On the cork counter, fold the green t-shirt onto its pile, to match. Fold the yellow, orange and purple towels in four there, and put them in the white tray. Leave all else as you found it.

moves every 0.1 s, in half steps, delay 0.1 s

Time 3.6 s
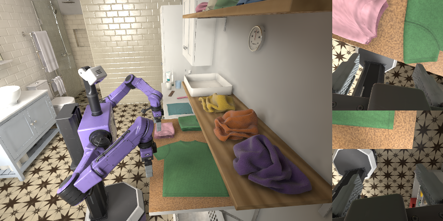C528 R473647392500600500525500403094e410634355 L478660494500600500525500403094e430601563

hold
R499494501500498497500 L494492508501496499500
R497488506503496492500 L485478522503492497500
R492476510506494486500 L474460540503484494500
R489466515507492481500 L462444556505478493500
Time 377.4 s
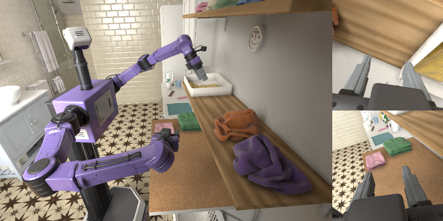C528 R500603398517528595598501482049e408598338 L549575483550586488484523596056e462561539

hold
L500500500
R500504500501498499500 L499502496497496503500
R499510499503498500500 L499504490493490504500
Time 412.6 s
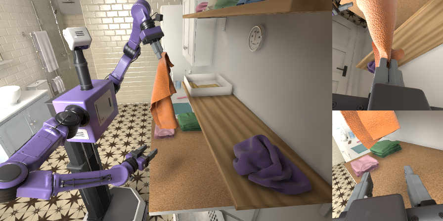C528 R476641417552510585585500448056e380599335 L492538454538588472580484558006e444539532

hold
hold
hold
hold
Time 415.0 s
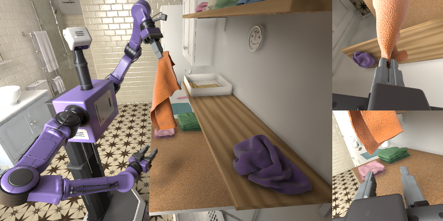C528 R476643420543498590590501457044e388604335 L492537454538587469551508586005e445540533

R503506506510494496500 L499498501482464513500
R503506506509494495500 L500498500482464513500
R503506506509494495500 L500496500481464515500
R503506506509492495500 L499498499479464513500
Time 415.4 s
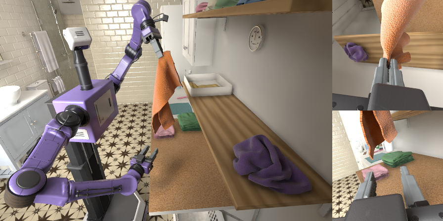C528 R477644421540492591592501460044e391606336 L492537454538587468533520592005e445540534

R501506507510492496500 L499498501479464513500
R503506506509492498500 L501498501481464512500
R501506507509492498500 L501498501482464513500
R503504506509492495500 L500498500481464515500
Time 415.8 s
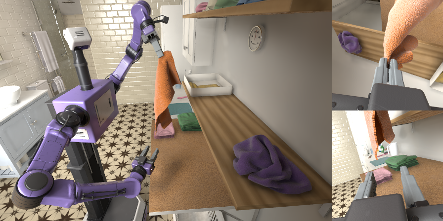C528 R477646422535486593594501465044e394609336 L492537454539586466510533594005e446541535

R503506506509492495500 L499498499481464515500
R503506506509492495500 L500498500482468513500
R503506506509494498500 L499498501485472511500
R501504507509494498500 L499498501488480508500
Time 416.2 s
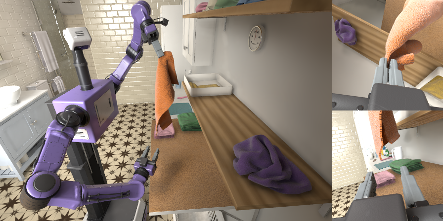C528 R478647423530480593595500470044e398612338 L492537454539585465487543589005e447542535

R501504504506496497500 L499498501491484505500
hold
hold
L500500500499498501500
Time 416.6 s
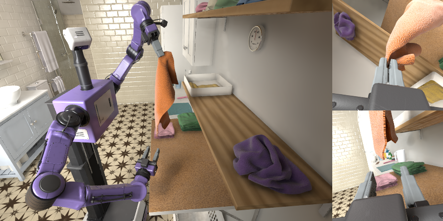C528 R478647423527476593596500472044e401614339 L492537454540585464478547586005e447542536

hold
hold
hold
hold
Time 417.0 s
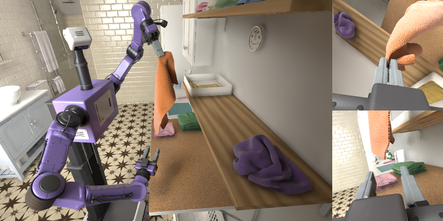C528 R478647423527476593596500472044e401614339 L492537454539585464478547585005e447542536

hold
hold
hold
hold
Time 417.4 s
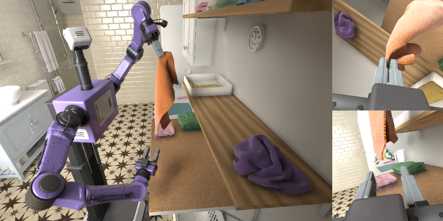C528 R478647423527476593596500472044e401614339 L492537454539585464478547585005e447542536

hold
hold
hold
hold
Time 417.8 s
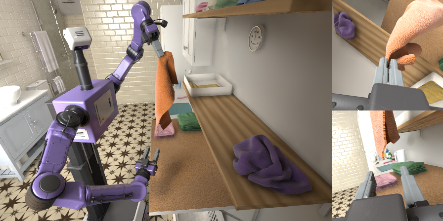C528 R478647423527476593596500472044e401614339 L492537454539585464478547585005e447542536

hold
hold
hold
hold
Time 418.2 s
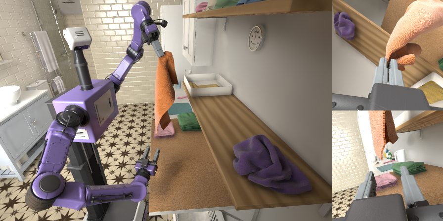C528 R478647423527476593596500472044e401614339 L492537454539585464478547585005e447542536

hold
hold
hold
hold
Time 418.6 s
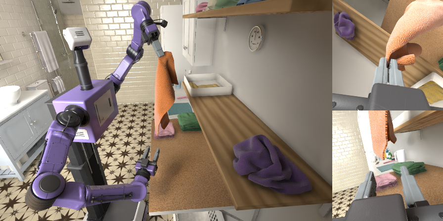C528 R478647423527476593596500472044e401614339 L492537454539585464478547585005e447542536

hold
hold
hold
hold
hold
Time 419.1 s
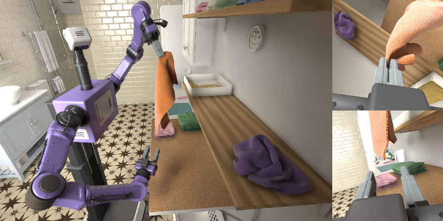C528 R478647423527476593596500472044e401614339 L492537454539585464478547585005e447542536

hold
hold
hold
hold
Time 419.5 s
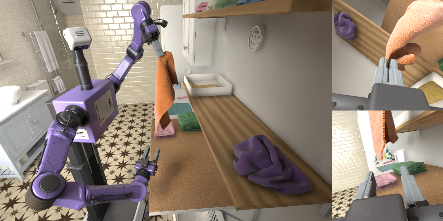C528 R478647423527476593596500472044e401614339 L492537454539585464478547585005e447542536

hold
hold
hold
hold
hold
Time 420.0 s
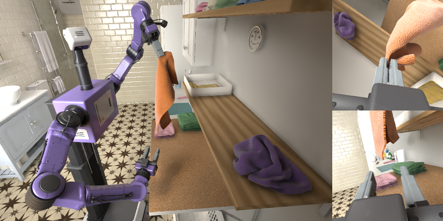C528 R478647423527476593596500472044e401614339 L492537454539585464478547585005e447542536

hold
hold
hold
hold
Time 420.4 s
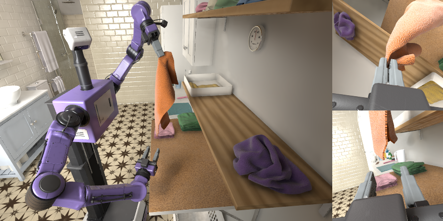C528 R478647423527476593596500472044e401614339 L492537454539585464478547585005e447542536

hold
hold
hold
R505498506503494500500
R512498516503488500500
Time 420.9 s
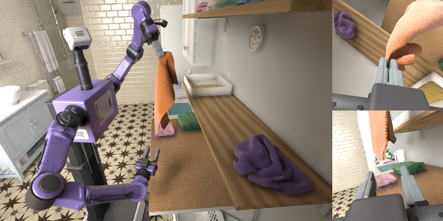C528 R478647423527476593596500472044e401614339 L492537454539585464478547585005e447542536

R521496527503482500500e540526518
R528496531503478500500
R531496534504476499500
R531494534504476499500
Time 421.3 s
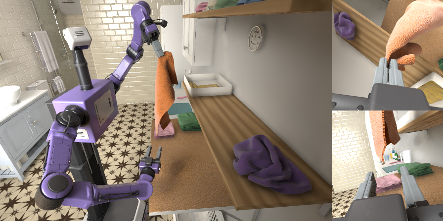C528 R481647427519475595598501481044e407618341 L492537454540585464478547585005e447542536

R525496531503478500500
R520496525503484500500
R511498515500490500500
R505498506
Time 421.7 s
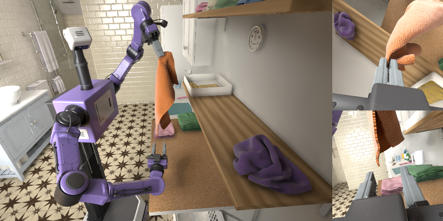C528 R486646433504472596600500496044e418622347 L493537454539585464478547585005e447542536

L497498500
R500500500
hold
hold
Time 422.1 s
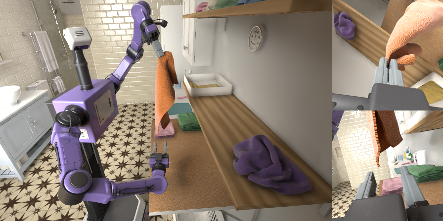C528 R486646433503473596600500497044e418622347 L492536454539585464478547585005e447542536

hold
hold
hold
R495494507504496499493
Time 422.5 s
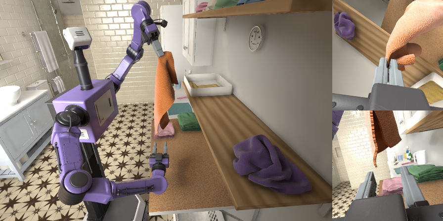C528 R486646433503473596600500497044e418622347 L492537454539585464478547585005e447542536

R489490515507492499500
R484482528510486499497
R481480536511482501500
R481476544511482501500
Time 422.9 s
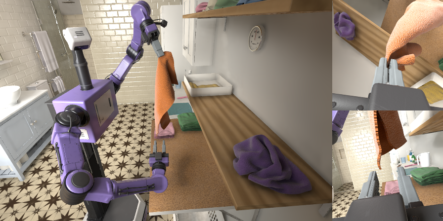C528 R485644435499469595600500501034e420622348 L492536454539585464478547585005e447542536

R482476549508486500500
R487474555506492500500
R490476558
R494480551
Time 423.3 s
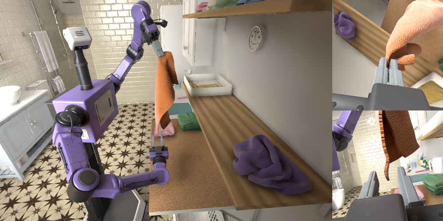C528 R482640444491464593600500510034e423624351 L492537454539585464478547585005e447542536

R495484542
R497490524
hold
hold
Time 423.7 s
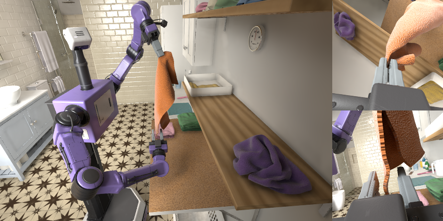C528 R481637452491463593599500510034e426624353 L492537455539585464478547585005e447542536

hold
hold
hold
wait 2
R500500500
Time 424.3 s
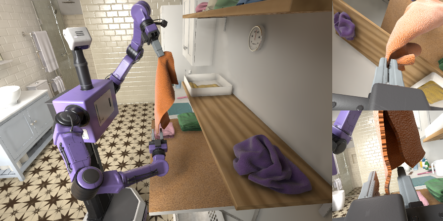C528 R481637452491464593599500510034e425624353 L492537454539585464478547585005e447542536

hold
hold
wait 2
R500500500500500500492
hold
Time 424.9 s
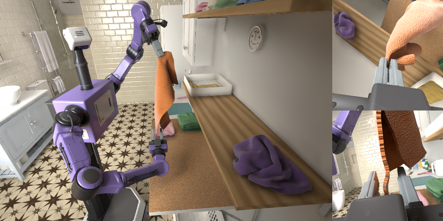C528 R481637452491464593599500510034e426624353 L492537454539585464478547585005e447542536

R500500500500500500492
hold
R500500500500500500492
hold
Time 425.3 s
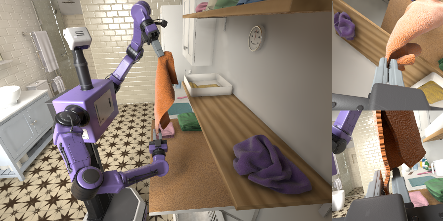C528 R481637452491464593599500510018e426624353 L492537454539585464478547585005e447542536

R500500500500500500496
hold
hold
hold
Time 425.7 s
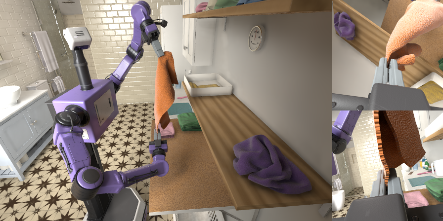C528 R481637452491464593599500510007e426624353 L492536454539585464478547585005e447542536

R499500501500500500497
hold
hold
hold
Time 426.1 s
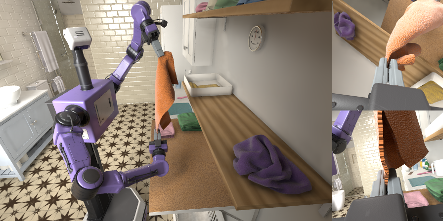C528 R481637452491464593599500510007e426624353 L492536454539585464478547585005e447542536

hold
hold
hold
hold
hold
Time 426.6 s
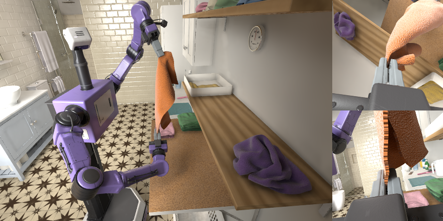C528 R481637452491463593599500510007e426624353 L492537454539585464478547585005e447542536

R502488496493500498500 L503508524498498504500
R502478490489502497500 L504518550494496508500
R505462485479502495500 L507534583491492514500
R505456482475504496500 L506548599488490519500
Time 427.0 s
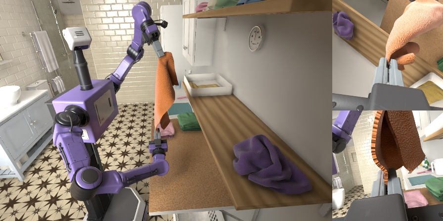C528 R481635450491468594600499510007e424620351 L493538459538585463475548584005e449545544

R508448479471504494500 L505560601488488522500
R506448476471504494500 L502566589488488522500
R507446475471502491500 L502570571488488522500
R507446472472502493500 L501570558489490523500e509564567
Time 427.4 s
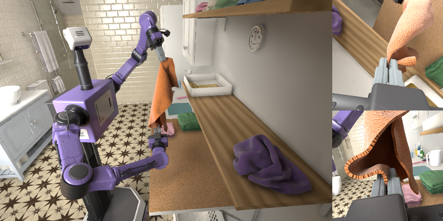C528 R482626447492485599600497508007e421610345 L494549476530586458464551578005e451555561

R508446474472502493500 L500570545489490523500
R507448475471502494500 L501570537488490522500
R506448476471502494500 L499568525489488521500
R506448476469502493500 L496566517489488521500
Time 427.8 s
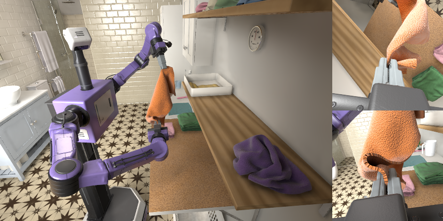C528 R484618443493501600600495507007e418603343 L494560483523586454454551572005e452563569

R506446476471502491500 L495560507488488522500
R507446475472504493500 L496556501486488521500
R507448475472504493500 L497552494486488521500
R507448475471504494500 L498548491486490521500
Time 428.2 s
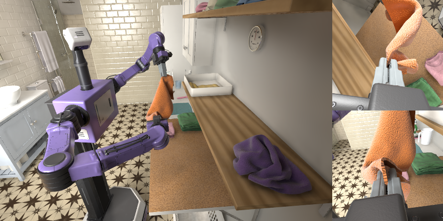C528 R485608438495519598599491507007e415595341 L493571486515584449442550565005e452572575

R507448475469502493500 L496542487488490522500
R507446475471502494500 L497540484488488522500
R508446476471502494500 L498536483488488522500
R507448478471504494500 L498534483486488521500
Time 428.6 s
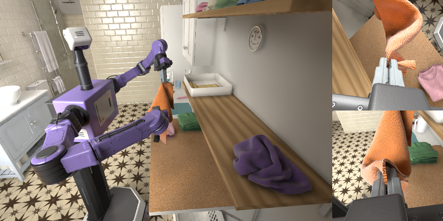C528 R486598433498539592599488507007e415586342 L493580483508581442431546555006e453579577

R507448478471504491500e505466509 L498530483486488521500
R506448476471504491500e508466512 L498528483486488521500
R507446475471502491500e511462515 L498528483486488521500
R507446475471502494500e510456518 L498530483486488521500
